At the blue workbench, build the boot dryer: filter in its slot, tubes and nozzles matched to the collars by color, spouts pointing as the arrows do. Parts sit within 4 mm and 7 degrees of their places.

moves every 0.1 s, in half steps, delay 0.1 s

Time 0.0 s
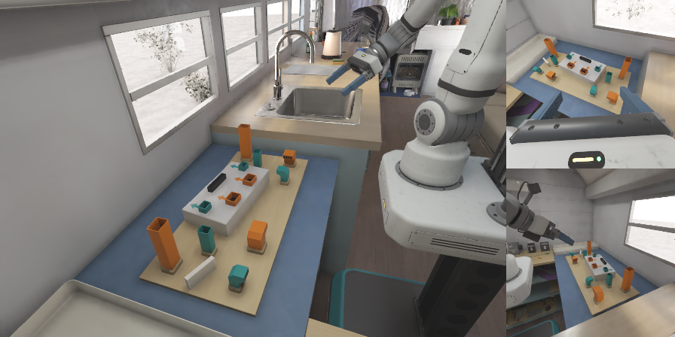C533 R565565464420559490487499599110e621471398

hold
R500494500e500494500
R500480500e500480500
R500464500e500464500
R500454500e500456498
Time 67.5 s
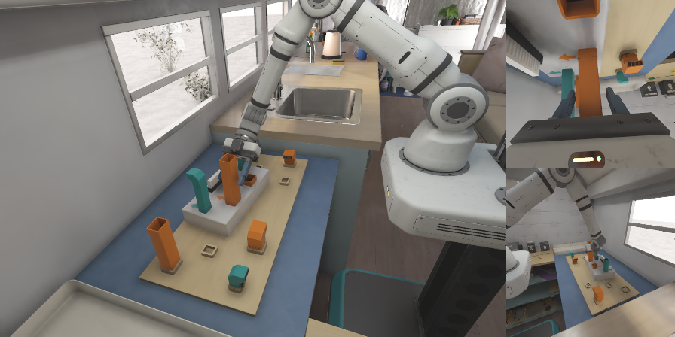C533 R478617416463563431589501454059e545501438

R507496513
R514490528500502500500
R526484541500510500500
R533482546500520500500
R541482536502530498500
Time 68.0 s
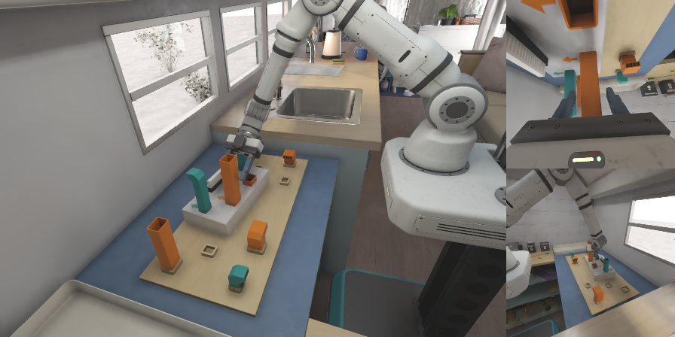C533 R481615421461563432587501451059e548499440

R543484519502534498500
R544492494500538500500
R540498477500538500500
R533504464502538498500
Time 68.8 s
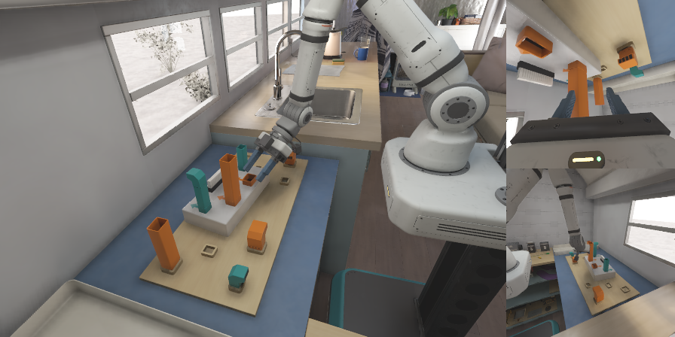C533 R496614417434564460553500415059e557486432

R516512453502538498500
R514514454500540500500
R513514456500540500500
R510516455500538498500
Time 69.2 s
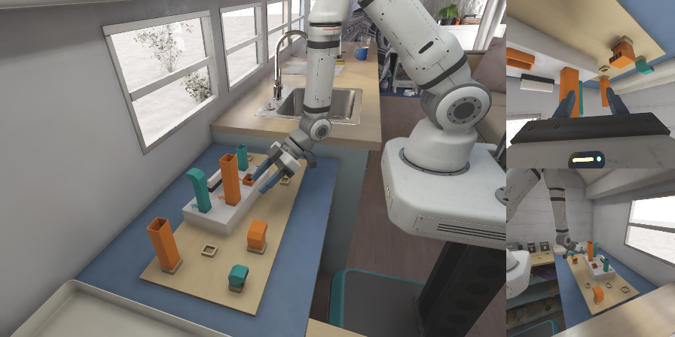C533 R499616407426564479528500404059e553486418

R510516455500538498500
R510518455502540500500
R508520455502540500500
R506524456500538498500
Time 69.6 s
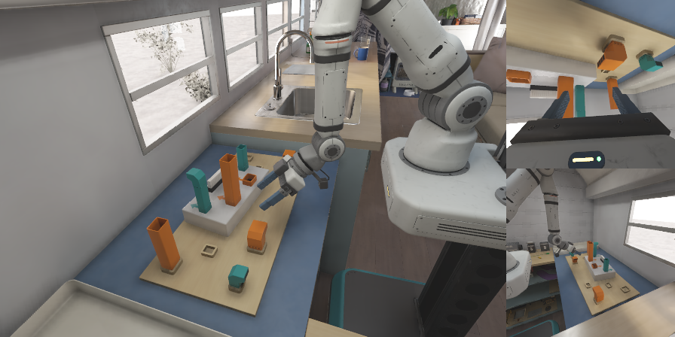C533 R501620397424565499501500400086e550488398

R505526458500538498500
R501530461500536500500
R498534462500530500500
R494534475500518500500
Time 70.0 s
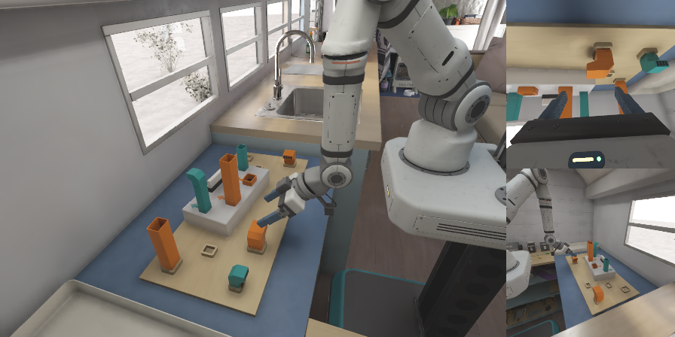C533 R502625388427566519474500403091e550494379

R491528488500510500500
R493516497
hold
hold
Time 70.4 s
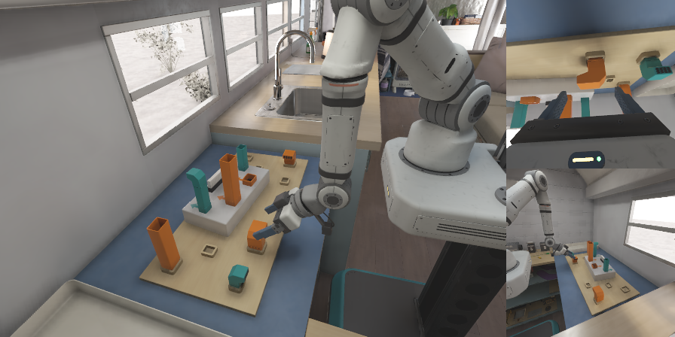C533 R501631384429566526465500406091e548499372

hold
hold
R492514502
R484528502
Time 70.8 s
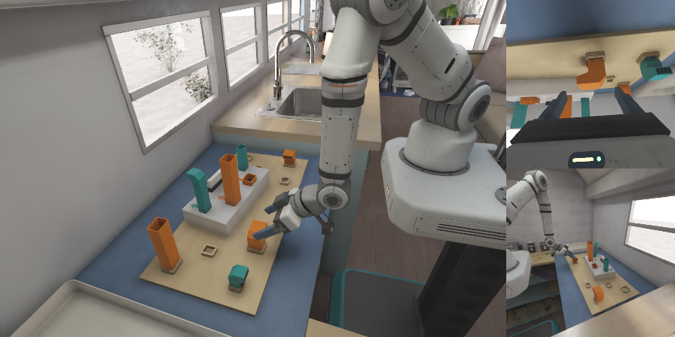C533 R501631384429566526465500406091e548499372

R480540502500500498500
R480542500
R482540502
R485536505502500500484
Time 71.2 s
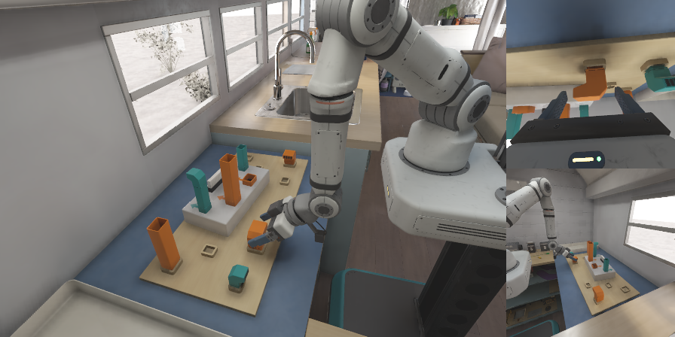C533 R497639385430566526465500406091e543506372

R487526505
R491518504
hold
hold
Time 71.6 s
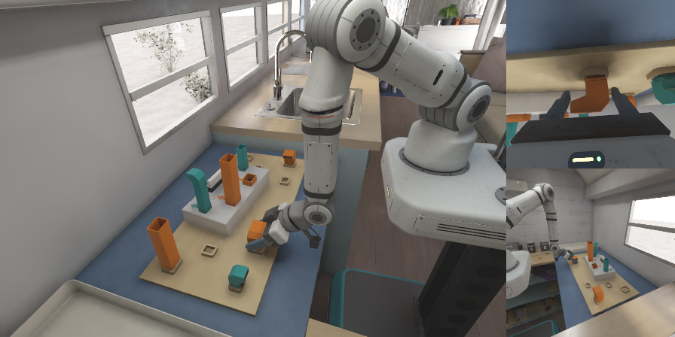C533 R495644386430566527465501406075e539512372

hold
R500500500498500500480
hold
R500500500500500500500
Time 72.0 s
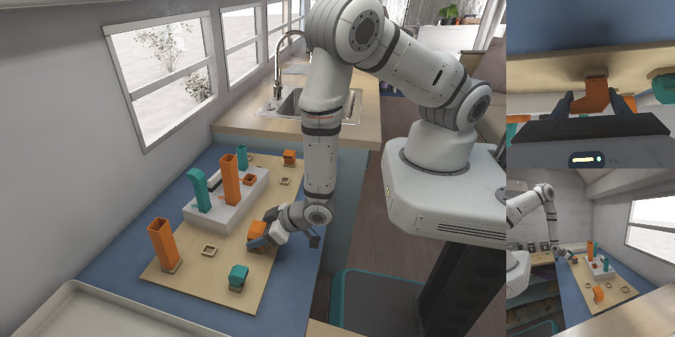C533 R494645386430566526465500406061e539512372

hold
R500500500500500500494
R500500500
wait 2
R500482500
R500464500
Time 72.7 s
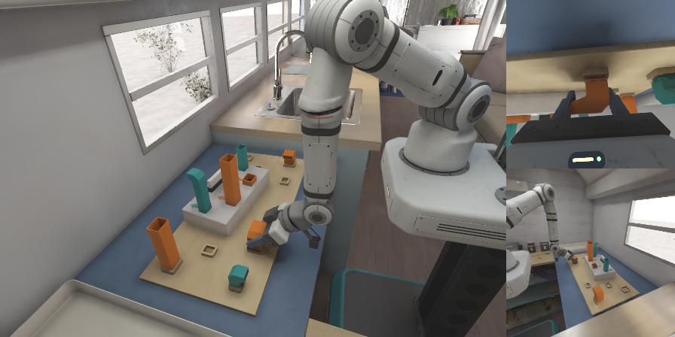C533 R494645386430566526465500406058e539513372

R500442500500492500500
R500428498500482500500
R496422499500472500500
R494426499500464500500
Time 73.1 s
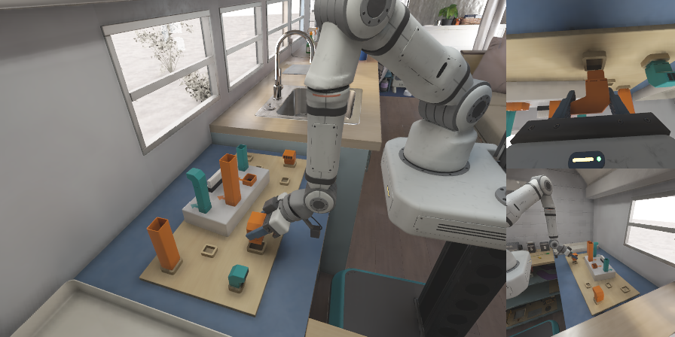C533 R494634385428566522471500404058e544502376

R494430501500460500500
R493430504500460500500
R491432506498460500500
R489434507498460500500
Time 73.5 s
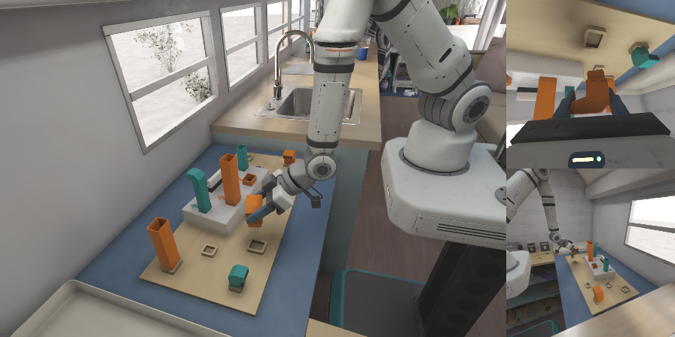C533 R493619386425566502497500400058e552488389

R488434511500460500500
R489434513500460500500
R487438515500460500500
R486442518498460500500
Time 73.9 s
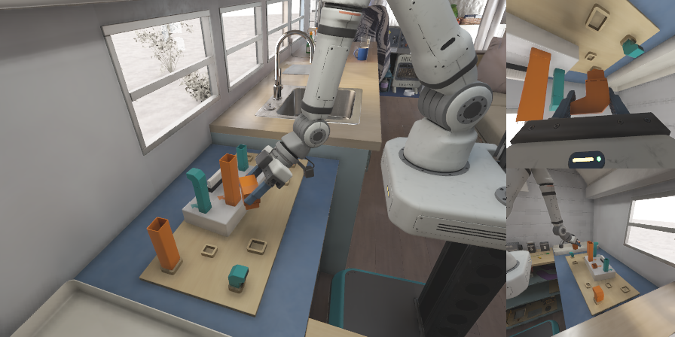C533 R491606388428566481525500403058e562478402

R486448520498462500500
R486450522500464500500
R485454526500464500500
R482454529500462500500
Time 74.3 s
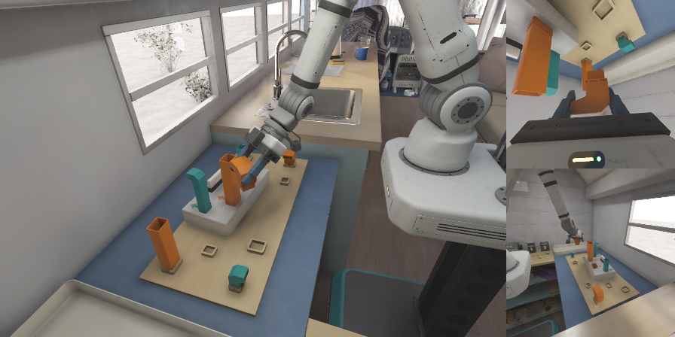C533 R487594392435566462550500413058e570473411

R479458535500460500500
R478460540500460500500
R477464544500458500500
R476468546500460500500
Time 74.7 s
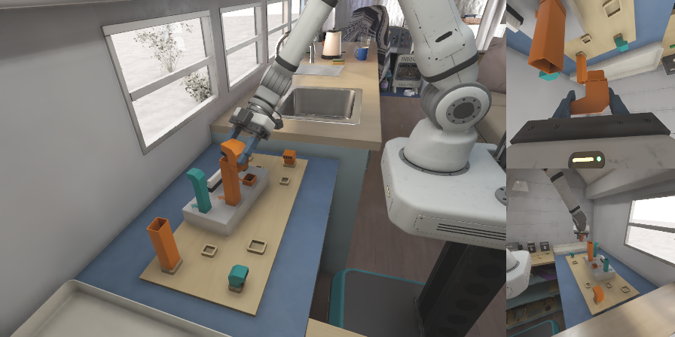C533 R483585400447566446571500430058e570474418

R473478551500464500500
R473488551500470500500
R477502542500480500500
R484510528
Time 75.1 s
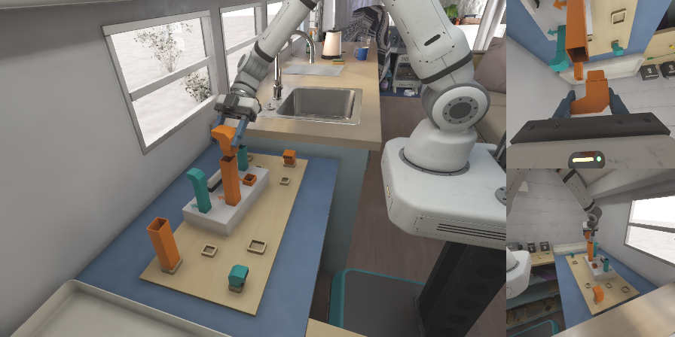C533 R477580410463566435587500451058e564479426

R492510512500498500500
hold
hold
hold
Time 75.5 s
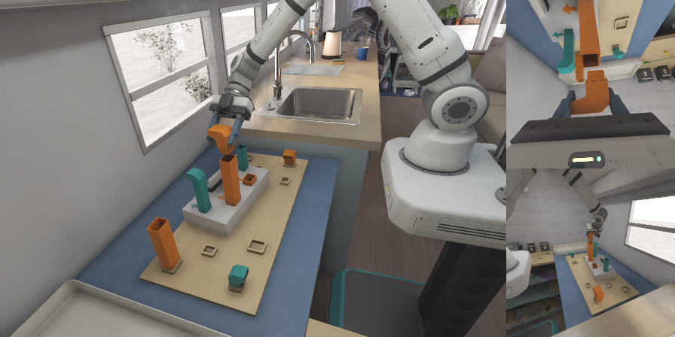C533 R475582414466566433589500454058e561482429

R498510509502500500490
R497520515502502502500
R497526513
R499522504
R500518500
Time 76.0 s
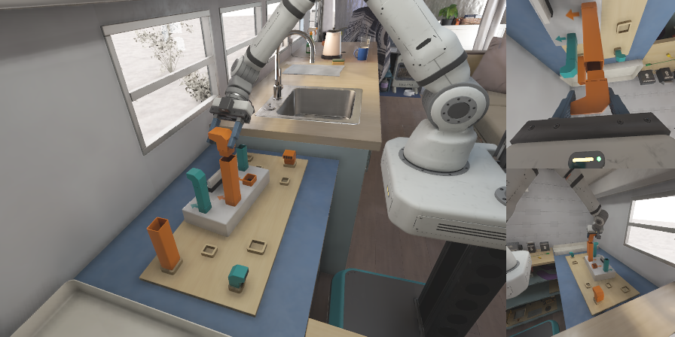C533 R475585416465566434588501453058e560483430

R500516500
R500512502
R500510500
R502508500
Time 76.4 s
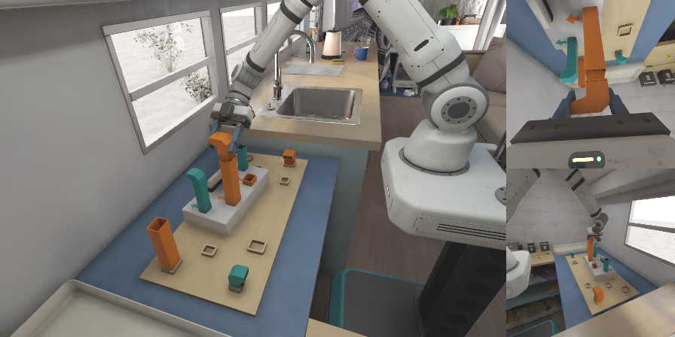C533 R475589416465566434588501453058e558485431

R502512500
R500512500
hold
hold
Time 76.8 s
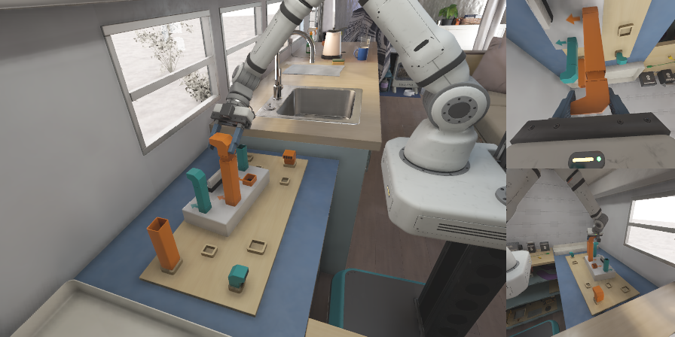C533 R475589416464566434588501453058e557485431

R500516500
R500524500
R500530498
R500536498
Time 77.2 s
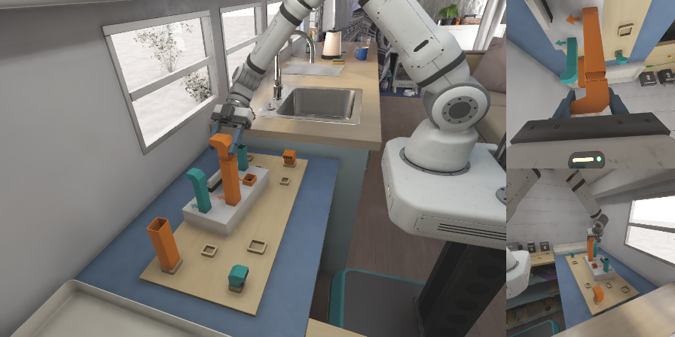C533 R475590416464566433588501453058e557486431

R500542498
R498546498
R497542497
hold
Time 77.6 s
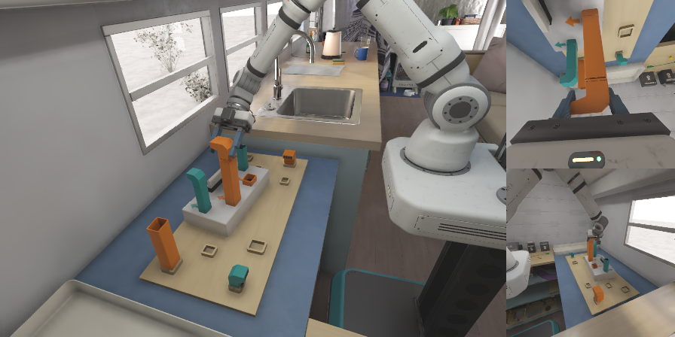C533 R475593416464565433588500453058e555487432

hold
hold
R500516498
R502506500504500499525
R502502500
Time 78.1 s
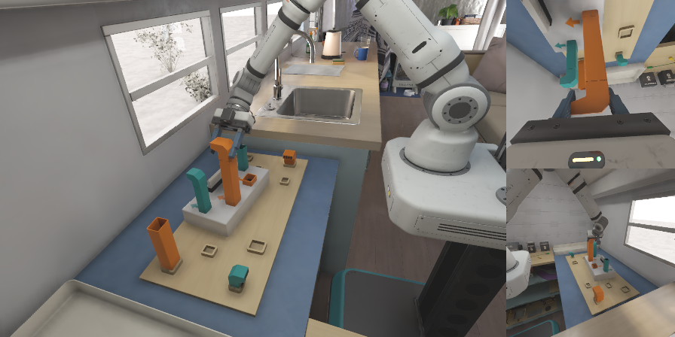C533 R475593416464565433588500453058e555488432

hold
hold
hold
hold
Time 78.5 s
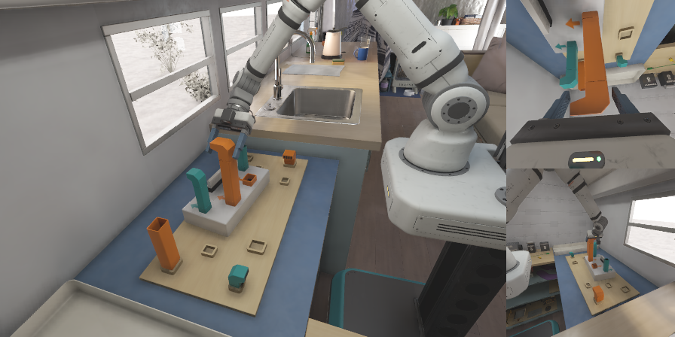C533 R475593416465566434588501453083e556487431

hold
hold
R502486502
R505468505
R510444508
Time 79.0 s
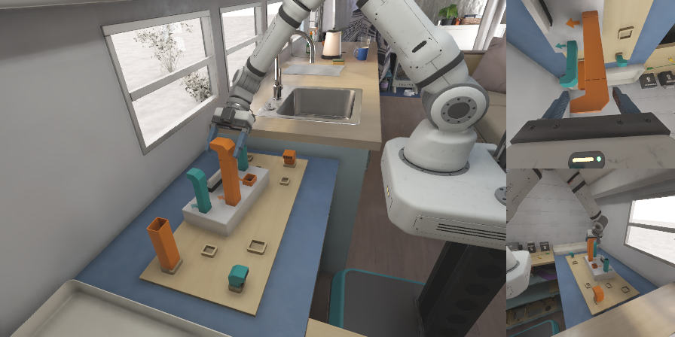C533 R475591416465567434588501453083e556486431

R518430506
R531420493
R548424475
R562454449
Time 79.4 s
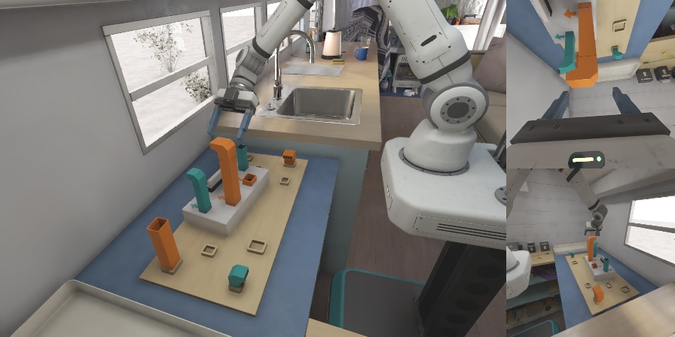C533 R480577416464566434588501453083e565479429

R566492430
R558528419498496498500
R547550418498494498500
R533566421498494500500
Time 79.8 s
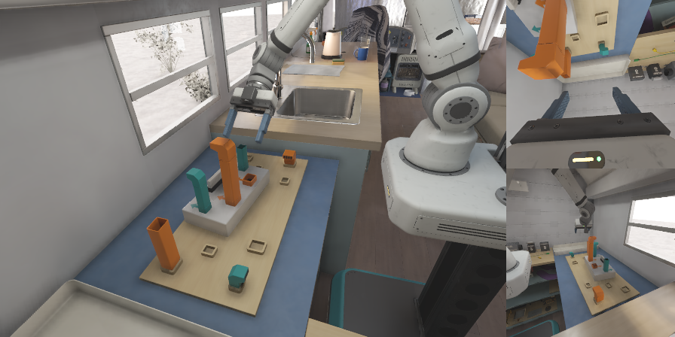C533 R492576402465566433589501454083e575471422

R524572423500494500492
R514576425500494500500
R506580427498494500500
R497584431498494500500
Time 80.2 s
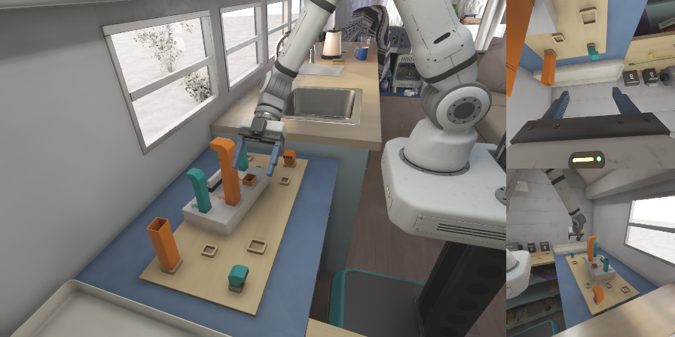C533 R496592385468566432591501458077e568475417

R489586435
R482586438500496500500
R478586439500494500500
R475588442498494502500
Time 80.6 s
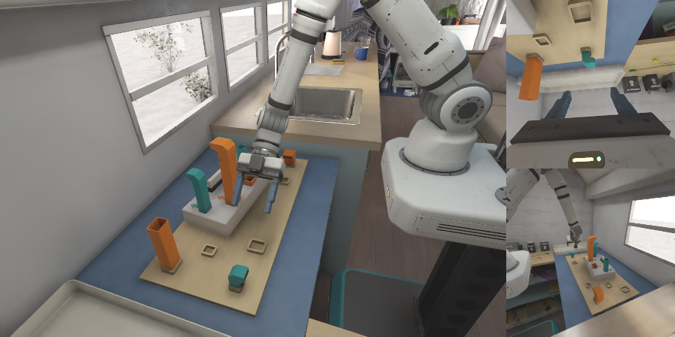C533 R494610372471565430592500461075e553485411

R473586445498494502500
R474578450
R478566456500498500500
R485550469
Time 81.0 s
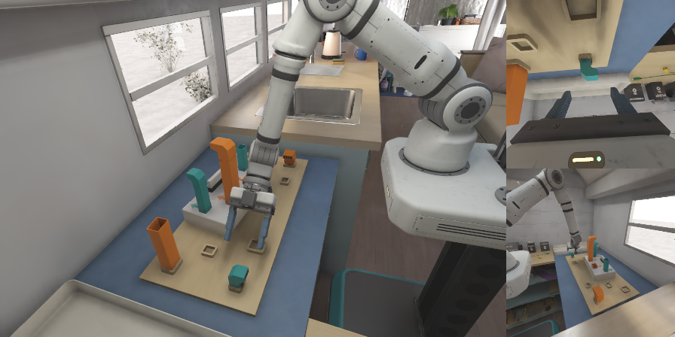C533 R489627361473565429594500465075e540500405

R491532479
R496516491500500500500
hold
hold
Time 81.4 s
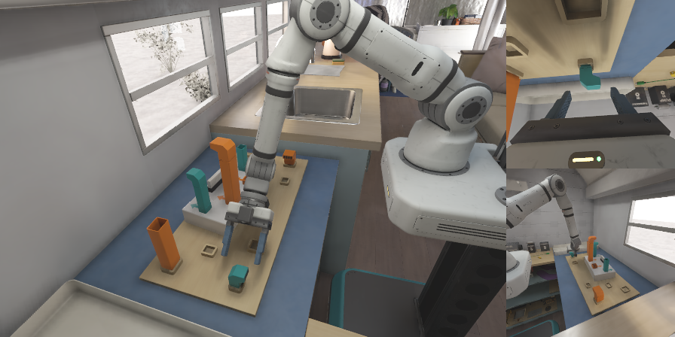C533 R487633357473565429594500465075e535507401

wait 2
R498510490
R494520483
R492530475
R490532476
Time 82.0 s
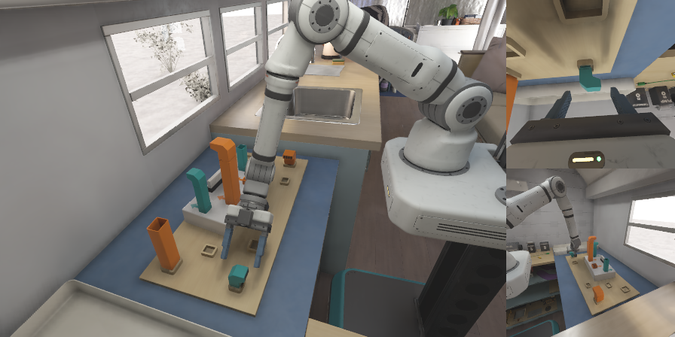C533 R486635355474565429594500465075e534509400

R492530475
R493526479498500500484
R495520485
R495514489
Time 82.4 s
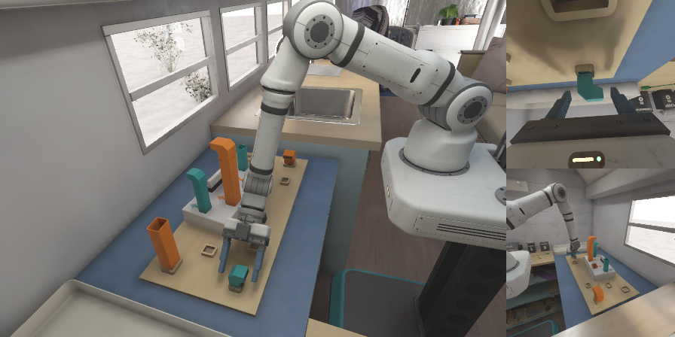C533 R484641350473564428594500465075e531515396

hold
R500502498
hold
R500500500500500500480
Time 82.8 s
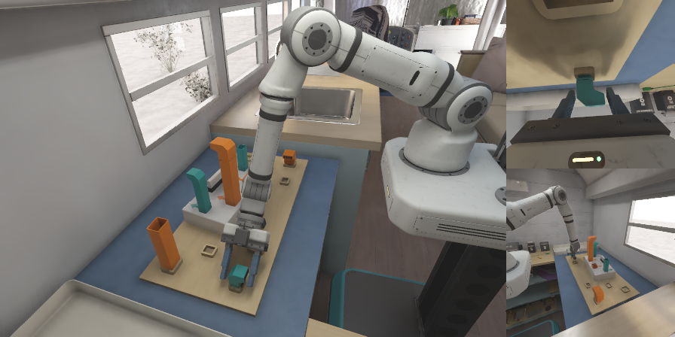C533 R484643349474564428594500466059e530517395

R500498500
hold
hold
hold
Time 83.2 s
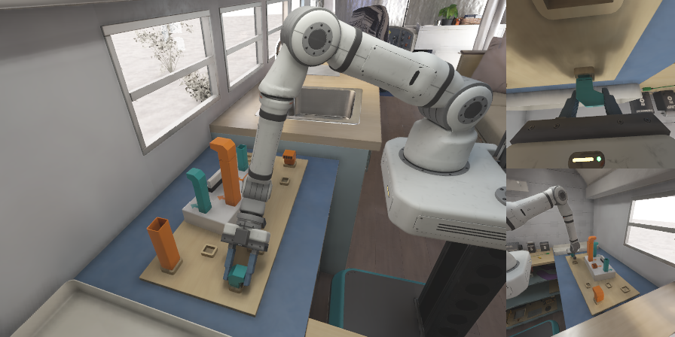C533 R484643349474564428594500466042e530517395

R500500500500500500495
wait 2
R500484500500500500504
R500466500500502500500
R499444504500508500500
R499432506500516500500
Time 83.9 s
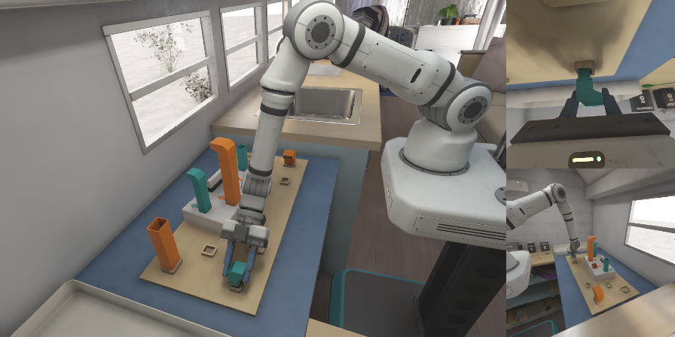C533 R484639349473564428593500464042e531515395

R496432511500528500500
R495442513500536500500
R493452516500538500500
R493456516500538500500
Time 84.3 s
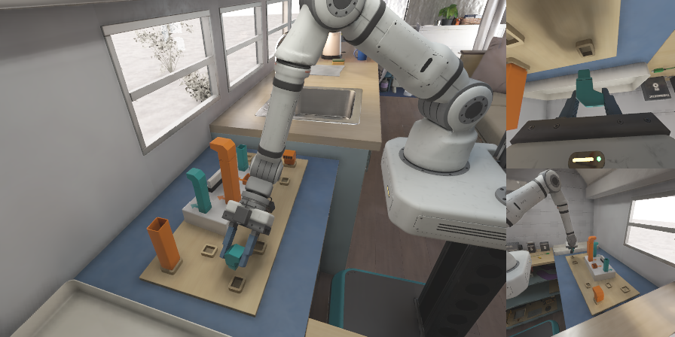C533 R483626351459564435584500446042e539502395

R494458518502540500500
R494460520502540500500
R495460522500540502500
R495460524500540502500
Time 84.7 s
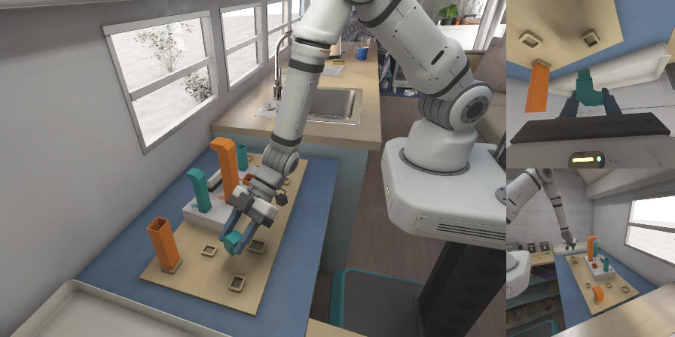C533 R482617355443565450566500425042e547493392

R495460524500540500500
R496462526500540500500
R496462528500540500500
R496462530500540500500
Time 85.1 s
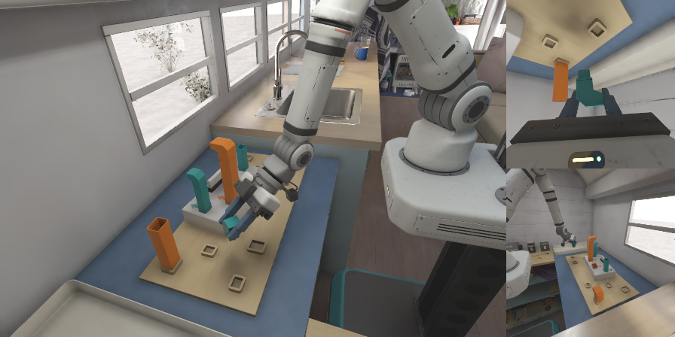C533 R481609360430564468542500409042e555486389

R496462530500540500500
R497464531502540500500
R497464531502540500500
R499464533500540500500
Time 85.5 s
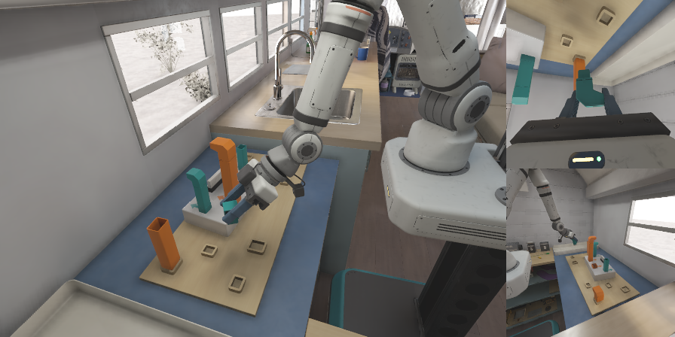C533 R480601366424565488515500401042e562480387

R499466533500540502500
R500466535500540502500
R500468535500540500500
R500466537500540500500
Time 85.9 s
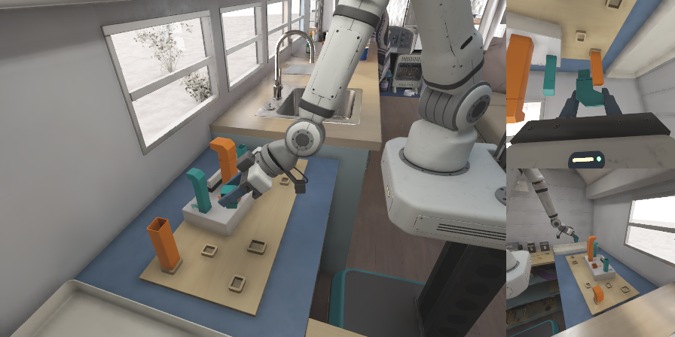C533 R480594373424564509488500401042e568477386

R502466536500542500500
R504468536500542500500
R504470538500540500500
R505470540500540500500
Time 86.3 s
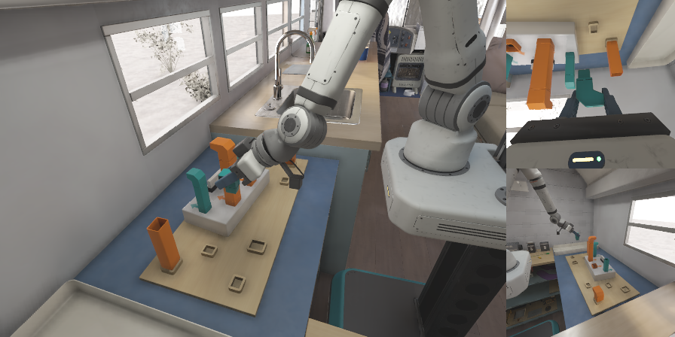C533 R480588380430564530460499408042e572475385

R504470538500540500500
R504472536500540500500
R506474538502540500500
R507474539502540500500
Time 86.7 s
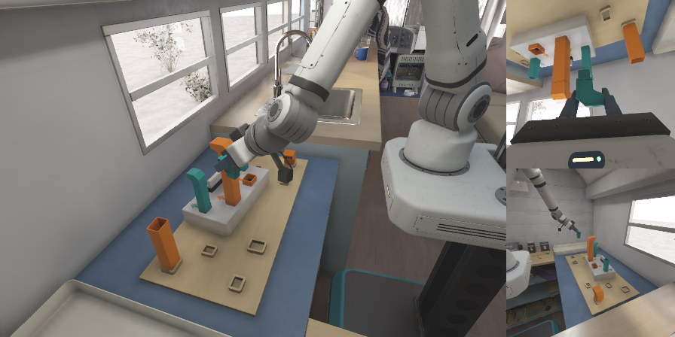C533 R481582388441564549436499423042e573474385

R505474540500540500500
R505474540500540500500
R507474539500540500500
R507476539500540500500
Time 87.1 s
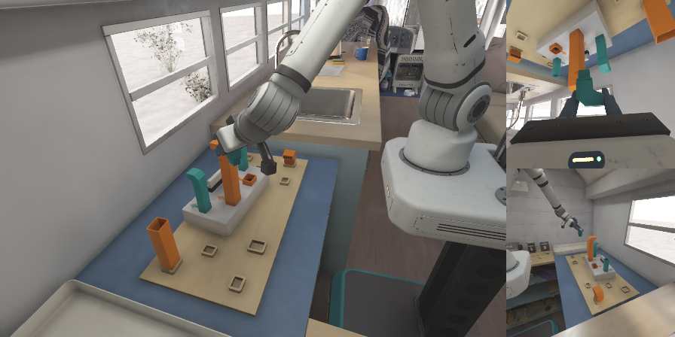C533 R483576396457564563417500444042e571475386

R507478539500540500500
R507480541500540500500
R507480541500538500500
R507480541502538500500
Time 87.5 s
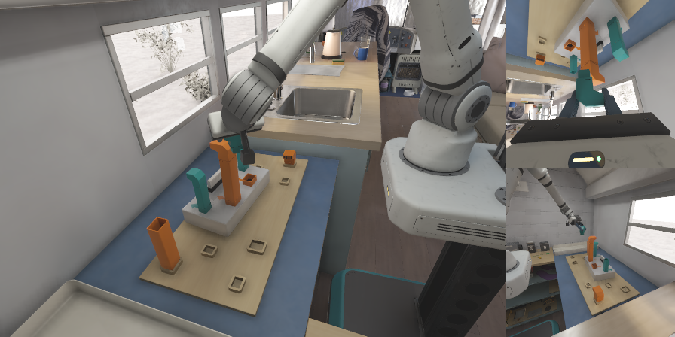C533 R484572404477565572405500470042e568477387

R507482541502540500500
R507486539500540500500
R507486539500540502500
R507488541500538500500
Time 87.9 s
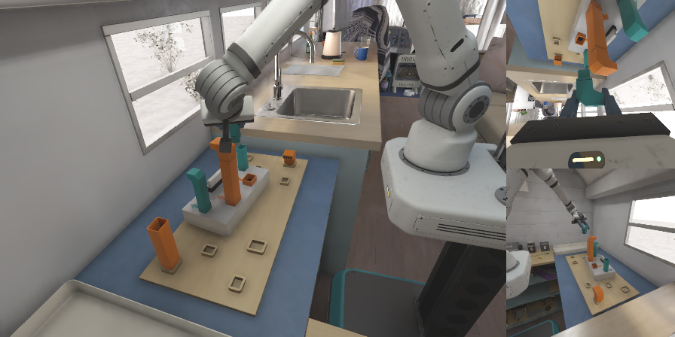C533 R485569413498565576400500497042e563480389

R507490541500538500500
R507492541502540500500
R508494543502540500500
R507496550500538500500
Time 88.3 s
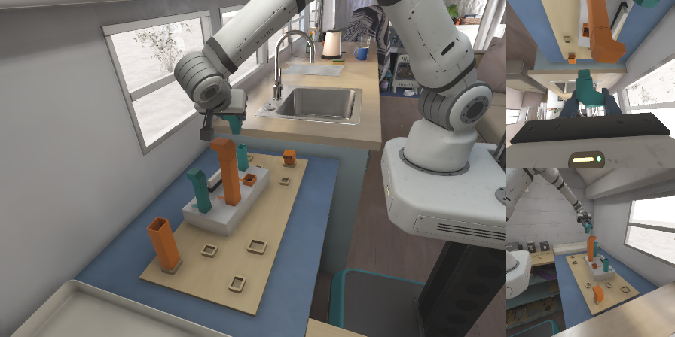C533 R487567421519565574403500526042e557484393

R506502570500532500500
R504510591500526500500
R502522602
R501532604
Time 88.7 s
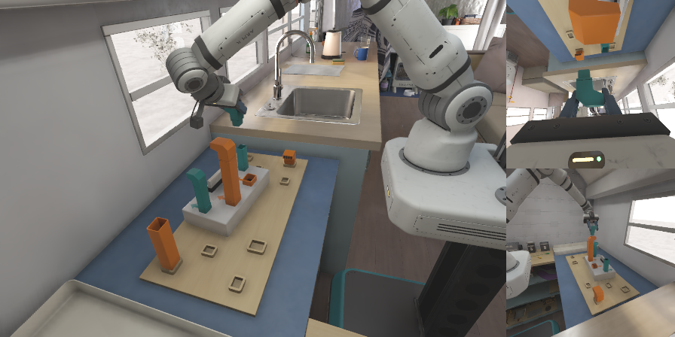C533 R488568437535565568411500546042e551488401

R500544600
R499556597
R497568589500500500500
R499576578
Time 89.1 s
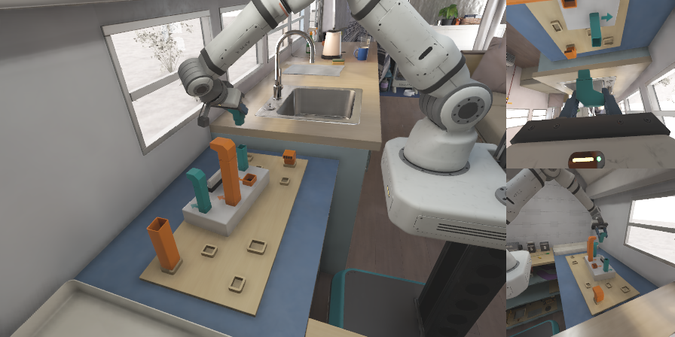C533 R488578458535565568411500546042e547491411

R500576562
R500572545
R499558525
R500540510
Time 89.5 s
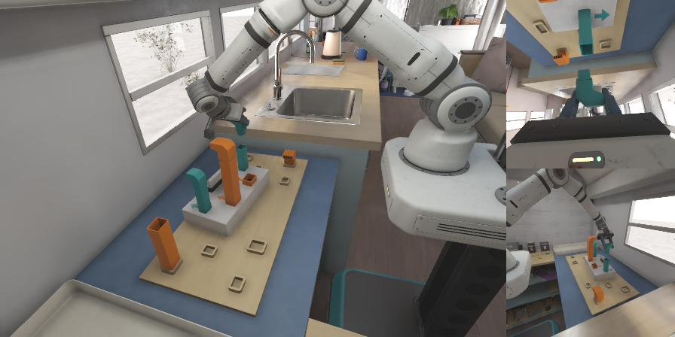C533 R488593470536565568411500546042e541499418

R500520502
hold
hold
hold
R494510493502502500490
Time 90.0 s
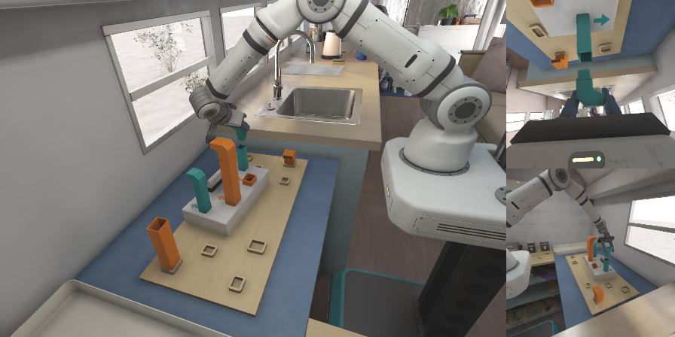C533 R488597470535565568411500546042e539502419

R489522488
R490528490
R495524497
R500520500
